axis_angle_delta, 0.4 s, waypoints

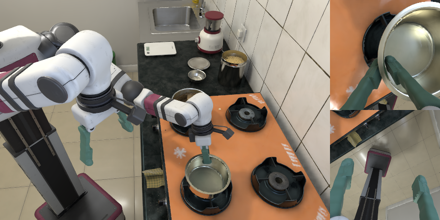R 529 10 415, 0 0 -100, 0 -100 0, 100. L 636 297 126, 30 -7 -95, 51 -83 22, 2. Camera 833 -169 834, -45 55 -70, 77 63 0

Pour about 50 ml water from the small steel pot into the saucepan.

right position: 0.0 0.0 0.0
left position: 0.0 0.0 0.2; rotation: -0.79 -0.61 0.07 0.4; gripper: 0.0
